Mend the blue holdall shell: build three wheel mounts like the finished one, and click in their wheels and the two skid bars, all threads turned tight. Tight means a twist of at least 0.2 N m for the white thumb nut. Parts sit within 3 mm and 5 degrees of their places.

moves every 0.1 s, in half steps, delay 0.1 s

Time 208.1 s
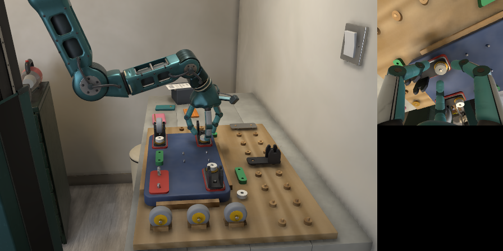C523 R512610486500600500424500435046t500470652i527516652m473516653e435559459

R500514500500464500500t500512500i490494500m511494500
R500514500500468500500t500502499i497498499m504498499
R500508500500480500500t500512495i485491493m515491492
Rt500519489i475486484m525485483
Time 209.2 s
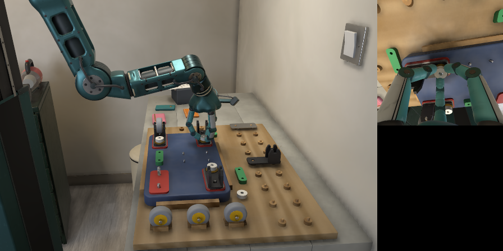C523 R512613486500600499443500418019t500484651i516509651m483510651e438558458

R498500501500532500500
R498500501500544500500t500518490i476487484m526485483
R498500501500550500500t500520488i473485481m529483480
R498500501500548500500t500523487i470483478m532482477
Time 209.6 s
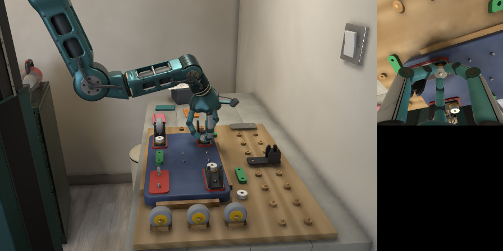C523 R512613486500600499428500431019t500484651i516509651m484510651e436559459

R498500501500542500500t500524486i468483476m533481475
R498500501500526500500i468483476
Ri468483476
hold
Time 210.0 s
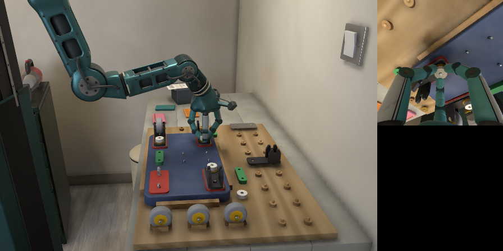C523 R512613486500600500412500453019t500484650i516509651m484509651e434559459

Ri468483476
Rt500518490i475487484m526485483
Rt500506497i491495496m510495496
R498498501t500499500i501500500m500500501
Rt500499500m499500500
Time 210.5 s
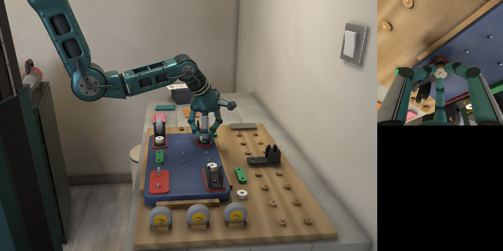C523 R512613486500600500411500454020t500483651i516509651m483510652e434559459

Rt500499499i501501499m499501499
Rt500499499i501501499m498501499
Rt500495500i504502500m496502500
Rt500493502i505503501m495503501
hold
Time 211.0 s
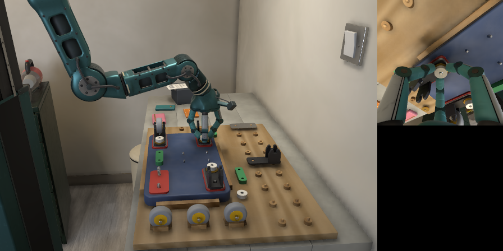C523 R512613486500600500411499454029t500478651i520512651m480512652e434559459

Rt500496501
hold
R500500500500498500500
R500500500500494500500
R500500500500480500500
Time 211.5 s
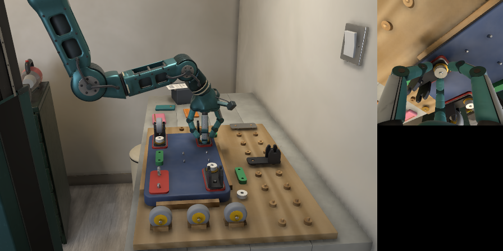C523 R512613486500600500411500453037t500473652i523513652m477513652e434559459

R500500500500466500500
R502500499500454500500
R502500499502450499500
R501498502502456499500
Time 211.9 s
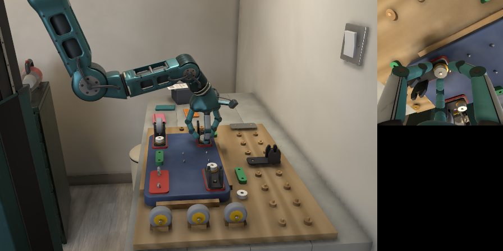C523 R512613486500600499424499435037t500473652i523513652m477513652e435559459

R500498500500464500500
R500500500500478500500
hold
R500500500
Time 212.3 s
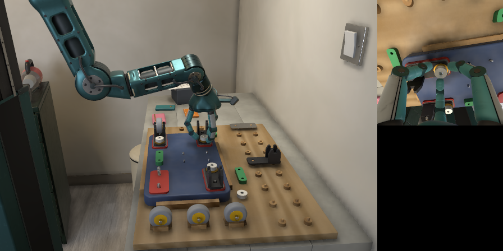C523 R512613486501600500443500418037t500473652i523513652m477513652e437558458

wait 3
R499500498
R497500499
hold
hold
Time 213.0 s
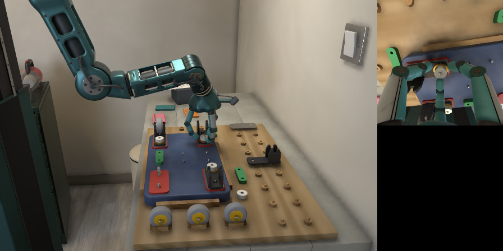C523 R512613486500600500443500418037t500473652i523513652m477513652e437558458

hold
Rt500505500i497498500m504497500
Rt500510500i492495500m509495500
Rt500503499i496498499m504497498
Rt500512495i484491493m516491492
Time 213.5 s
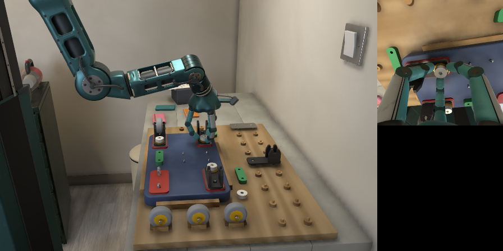C523 R512613486500600500443500418026t500480652i519511652m481511652e437558458

Rt500503500i501501500m500500501
Rt500506498i491495496m509495496
Rt500515492i478488487m522487486
Rt500525485i467481475m534481474
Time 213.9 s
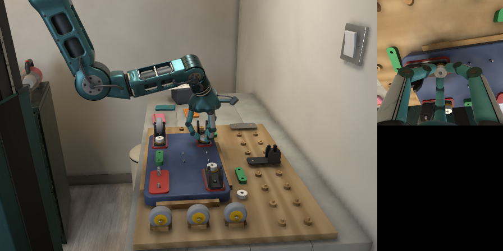C523 R512613486500600500443500418022t500482651i518510651m483510652e437558458

R502500499500510500500t500524485
R502500499500524500500
R503500501500538500500i469482477
R502498499500548500500
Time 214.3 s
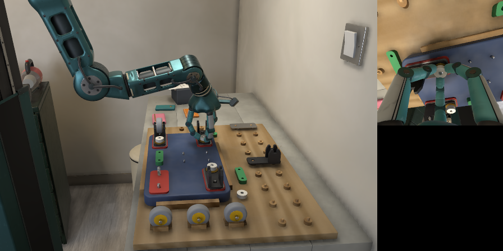C523 R512613486500600500435500424019t500483650i516509651m484509651e436558458

R502498499500550500500
R502500499500546500500
R500498500499534498500
R499498498499518498500
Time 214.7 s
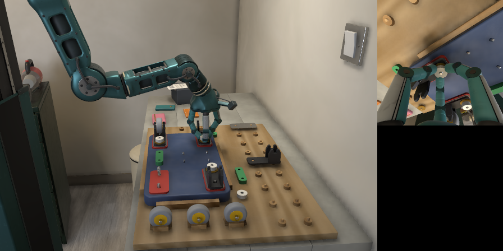C523 R512613486500600500413500450019t500484650i517510651m485509651e434559459

hold
Ri468482476m531483476
hold
Rt500521488i470483479m529484479
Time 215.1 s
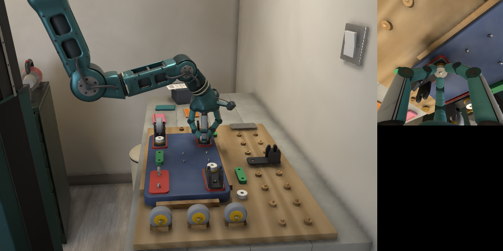C523 R512613486500600500411500454019t500484650i517510651m485509651e433559459

Rt500510495i485492492m514492492
Rt500499500i500500501m501500500
Ri501500500m499500500
Rt500499500i501501500m499500500
Rt500499499i501501499m499500499
Rt500497499i503502499m498501499
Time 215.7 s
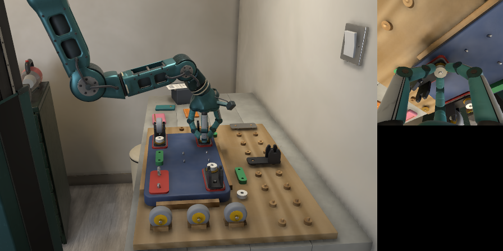C523 R512613486500600500411500454024t500481651i518511652m482510652e433559459

R500500500
Ri502501500m498501500
Rt500499501i501501501m498501501
Rt500497502i502501501m497502501
R500500500500498500500t500496502i502501501
R500500500500496500500m498501501
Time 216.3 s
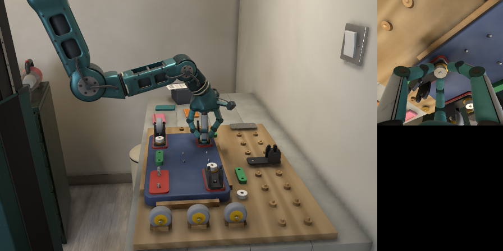C523 R512613486500600500411500454031t500477651i522513652m479512651e433559459

R500500500500484500500t500497501m498501501
R500500500500470500500
R500500500500458500500
R500500500500450500500
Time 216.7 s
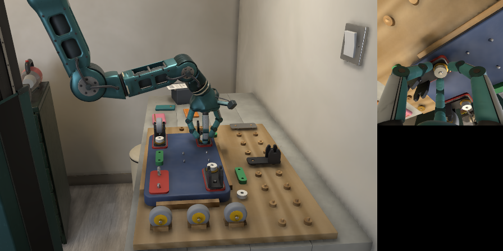C523 R512613486500600500417500444037t500473652i523513652m477513652e434559459

R500500500501452502500
R502498499501460502500
R502498499500476500500
R500500500500490500500
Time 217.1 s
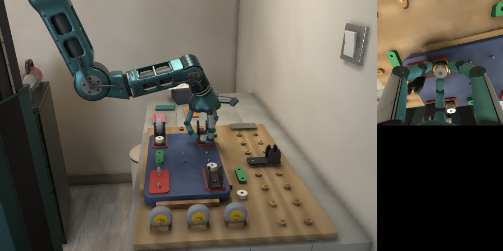C523 R512613486500600500440500420037t500473652i523513652m477514652e437558458

hold
hold
Rt500501500m501499500
Rt500507500i495497500m506497500
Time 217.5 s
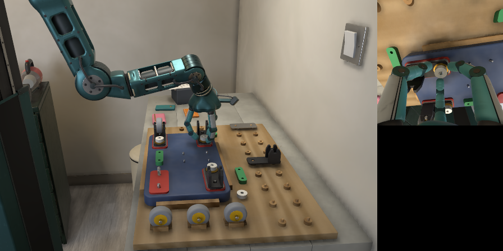C523 R512613486500600500443500418037t500473652i523513652m477514652e438558458

Rt500509500i493496500m507496500
Rt500509497i489494496m511493495
Rt500502500i499500500m502499500
Rt500504499i496498498m505497498
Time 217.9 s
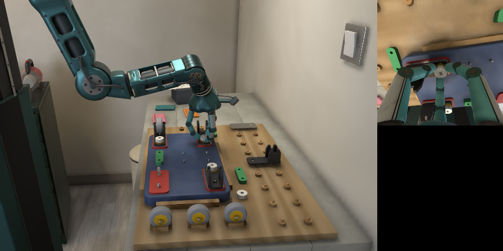C523 R512613486500600500443500418022t500481652i517510651m483510652e438558458

Rt500515493i482490490m518490490
Rt500525486i470483479m530482478
Rt500527483i467481475m533481474
R499498498500512500500t500526484
R499498498500528500500
R497500499500542500500
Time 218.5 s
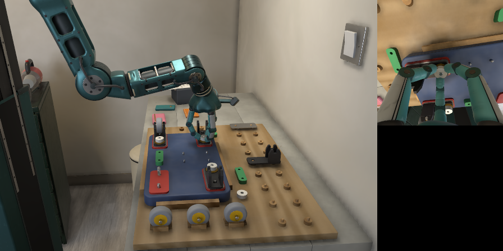C523 R512613486500600500441500419019t500483651i515509651m484509651e437558458

R498498501500550500500i469482476
R498498501500550500500
R498498501500546500500
R498498501499530498500
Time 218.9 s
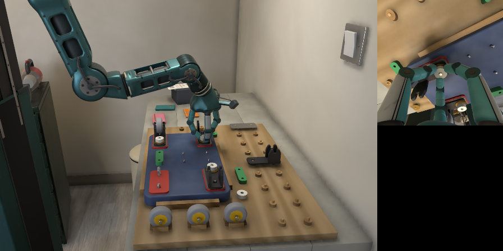C523 R512613486499600500418499442019t500484651i515509651m484509651e435559459

R498498501499514498500
hold
hold
hold
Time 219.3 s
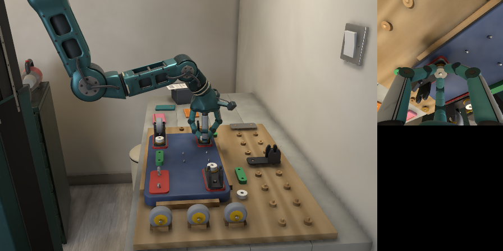C523 R512613486500600500411500454019t500484651i515509651m484509651e433559459

hold
Rt500518490i477487485m525486484
Rt500505498i493496497m508495497
Rt500499500i501500500m499500500
Rt500499500
Rt500499499i501500499m499501499
Rt500499499i501501499m498501499
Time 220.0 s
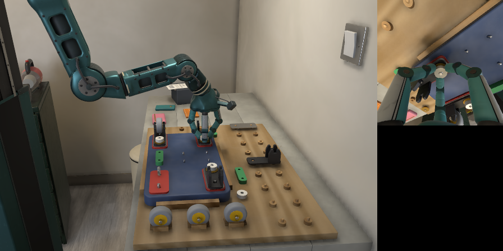C523 R512613486500600499411500454024t500481651i518510651m482510652e433559459

Rt500495500i504502500m495503500
Rt500493501i506503501
Rm496502501
Ri503501501
hold
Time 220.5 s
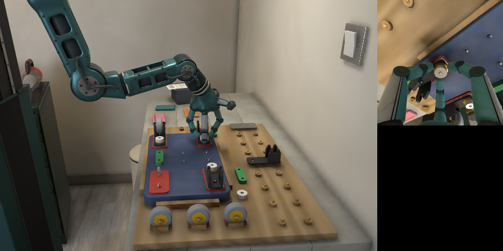C523 R512613486500600499411500454035t500474652i523513652m477513652e433559459

R500500500500498500500
R500500500500492500500
R500500500500478500500
R500498500500466500500t500499500
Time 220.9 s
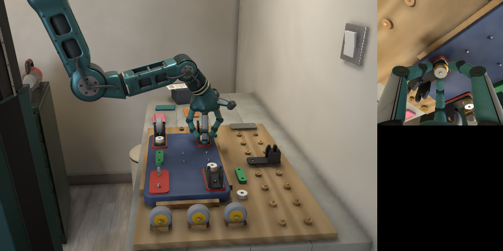C523 R512613486500600499413500450037t500474652i524514652m477513652e433559459

R500498500500454500500
R499500498500450500500
R500500500503456501500
R502500499503466501500
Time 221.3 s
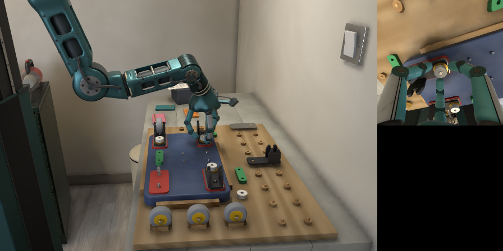C523 R512613486500600499434500425038t500473652i524514652m477513652e435559458

R502500499500480500500
hold
hold
Rt500502500i498499500m502499500
Rt500508500i493496500m507496500
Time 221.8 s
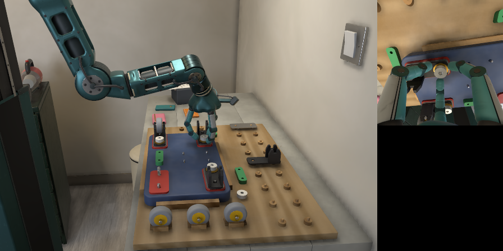C523 R512613486500600500443500418038t500473652i524514652m477513652e437558458

Rt500504500i497499500m502499500
Rt500508497i489494495m511494495
Rt500501500i498499500m502499500
Rt500502501i500500501m498501501
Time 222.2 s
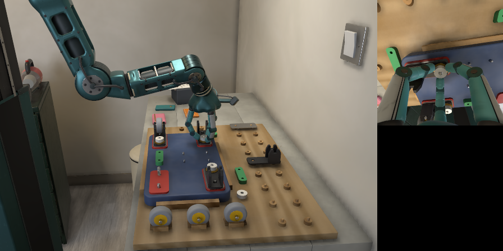C523 R512613486500600500443500418024t500480651i518510651m482510651e437558458

Rt500501499i495497498m505497498
Rt500513493i481489489m519489489
Rt500521488i471483480m529483480
Rt500516492i478487486m522487486
R501498502500504500500t500518491i476486484m524486484
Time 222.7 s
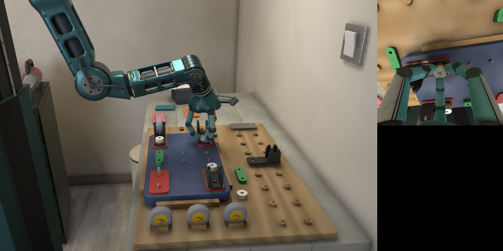C523 R512613486500600500443500418020t500482650i516509651m484509651e437558458

R501498502500518500500t500521488i473484480m527484481
R501500502500534500500t500524486i470483477m530483477
R501500502500546500500
R501498502500550500500t500523486
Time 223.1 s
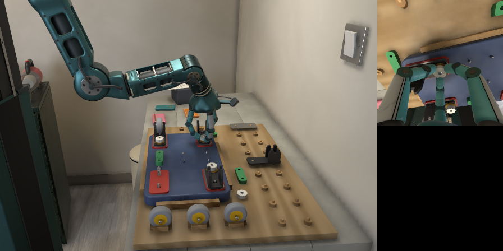C523 R512613486500600500434499425019t500482650i515509651m484509650e436559458

R500498500499548498500
R500498500499542498500
R500498500500526500500
hold
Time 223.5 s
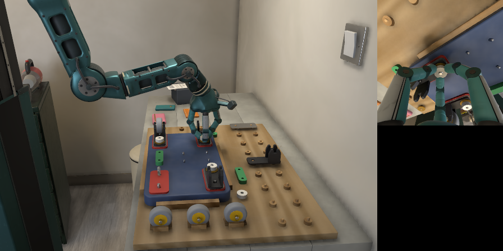C523 R512613486500600500413500450019t500483650i516509651m485509650e433559459

Rt500521488i469481476m529483478
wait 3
Rt500518490i472483480m525485482
Rt500508496i487492493m511493494
Rt500499500i500500501m500500501
Rt500499500i501500500m499500500
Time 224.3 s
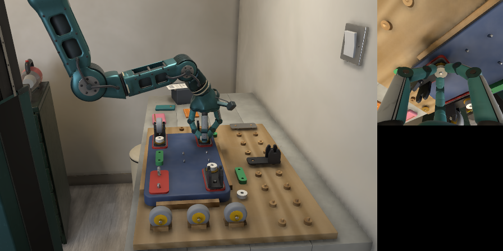C523 R512613486500600500411499454019t500483650i517510651m485509650e433559459

Rt500499500i501501500m499501500
Rt500499499i501501499m499501499
Rt500498499i502501499m498501499
hold
hold
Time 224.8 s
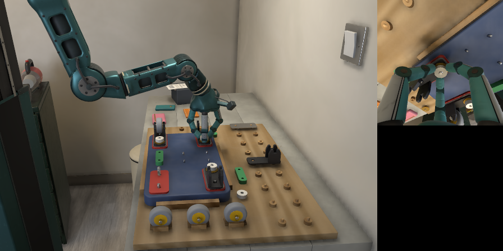C523 R512613486500600500411500454026t500480649i519511651m482511651e433559459

R500500500500498500500t500497502i502501501m498501501
R500500500500494500500t500496502i502501501m497502501
R500500500500482500500t500495503i503502502m497502502
R500498500500470500500i502501501m497502501
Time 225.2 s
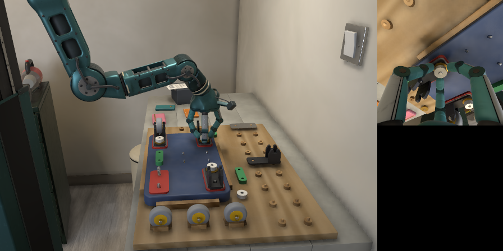C523 R512613486500600500413500451032t500476651i522512652m479512651e434559459

R500498500500458500500t500497501m498501501
R502500499500450500500
R500500500502452499500
R500500500502462499500
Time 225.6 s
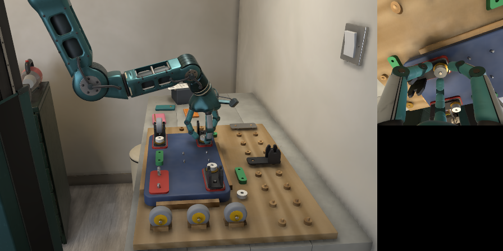C523 R512613486500600499432499427037t500473652i523513652m477513652e435559459

R500500500500476500500
hold
hold
R500500500
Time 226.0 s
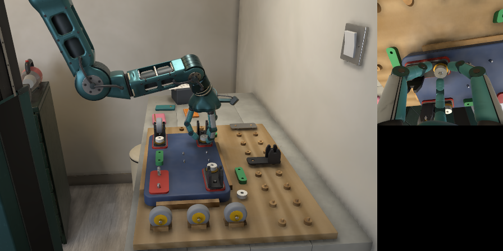C523 R512613486500600500443500418037t500473652i523513652m477513652e437558458

Rt500502500i499499500m501499500
Rt500507500i494496500m506497500
Ri495497500
Rt500510496i487493494m512493494
Rt500502500i498499500m502499500
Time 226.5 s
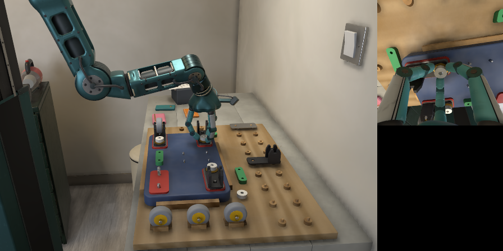C523 R512613486500600500443500418026t500479652i518511652m482511652e437558458

Rt500502500i497498499m503498499
Rt500512495i484491492m516491492
Rt500523487i471483480m529483480
Rt500526484i467481474m533481475
R498500501500512500500
R498500501500530500500
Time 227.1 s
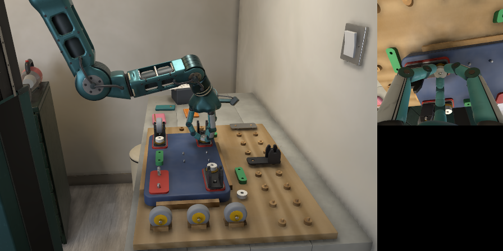C523 R512613486500600500443500418019t500483651i515509651m484509651e437558458

R498500501500544500500i469482476m533481475
R498500501500550500500
R498500501500550500500
R498500501502544499500
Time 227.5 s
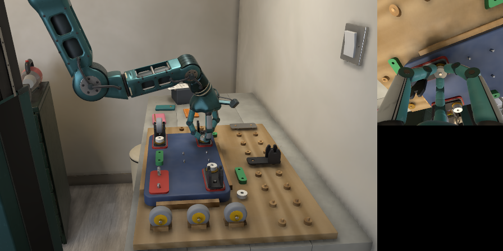C523 R512613486500600499423499436019t500484650i515509651m484509651e435559459

R498500501502530499500
hold
hold
Rt500520489i472485480m529484480
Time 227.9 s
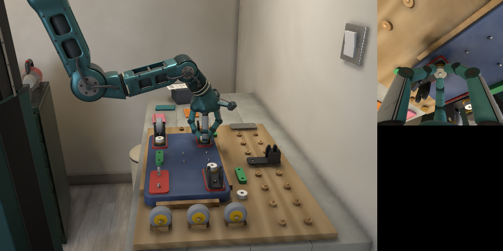C523 R512613486500600500412500453019t500484650i515509651m483510651e434559459

Rt500509496i487493493m513493493
R496498502500504500500t500499500i500500501m500500501
Rt500499500i501500500m499500500
Rt500499500i501501500m499501500
Rt500499499i501501499m499501499
